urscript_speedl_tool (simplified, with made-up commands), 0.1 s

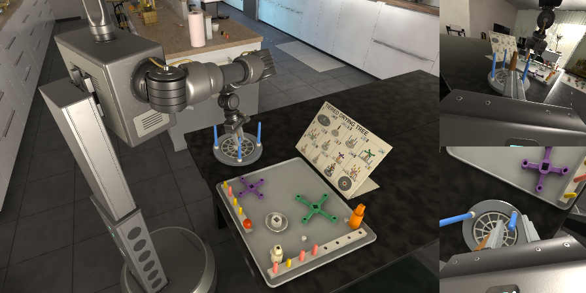R 53 803 1008, 22 97 -13, -51 0 -86, 38. L -186 766 1268, 88 0 -47, -47 0 -88, 0. Base. Camera 1753, -3 64 77, 100 5 0

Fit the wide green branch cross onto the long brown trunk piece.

right: speedl(in_tool([0.165, 0.040, 0.040, 0.04, -0.12, -0.23]), a=5)
right: rq_move(167)
left: speedl(in_tool([0.000, 0.000, 0.000, 0.00, 0.00, 0.00]), a=5)
left: rq_move(254)
set_base([0.000, 0.000, 0.00])
